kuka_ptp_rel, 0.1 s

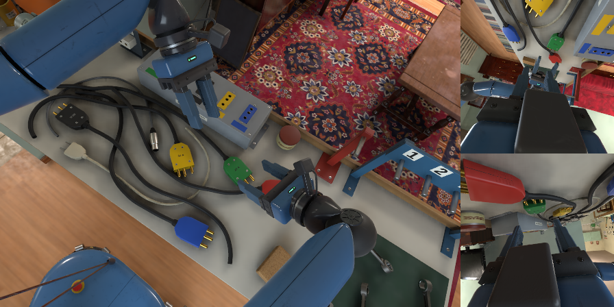R joints 15 29 55 54 -88 84, 622 -171 953, 18 79 -59, -98 22 0, 65. L joints -10 42 60 42 -104 104, 610 -28 1067, -21 -62 -76, 98 -16 -14, 34. Torso joints 790. Camera 392 -179 1485, 40 15 -90, 58 -80 13

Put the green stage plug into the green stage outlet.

R: PTP_REL {A1 -1.07, A2 0.17, A3 -1.32, A4 0.12, A5 1.55, A6 -0.31}
L: PTP_REL {A1 0.03, A2 -0.04, A3 0.08, A4 0.02, A5 -0.04, A6 0.01}
